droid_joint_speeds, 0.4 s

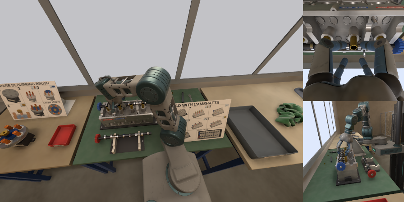R joints -9 -54 15 103 29 47 -5, 515 340 186, 37 1 -93, 65 71 27, 60, tips 0 -39 158, 40 0 157, 0 39 157, -39 0 157. Torso joints 574. Base. Head -6 49. Camera 18 155 744, 66 -7 -75, -10 -99 0

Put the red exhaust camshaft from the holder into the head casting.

[0.02, -0.04, -0.15, 0.03, -0.08, 0.10, 0.04, 0.62, 0.000, -0.003, 0.000, 0.000, 0.000, 0.000, 0.000, 0.003, 0.001, -0.006, 0.000, 0.002, 0.000, 0.000, 0.000, 0.000, 0.00, 0.00]
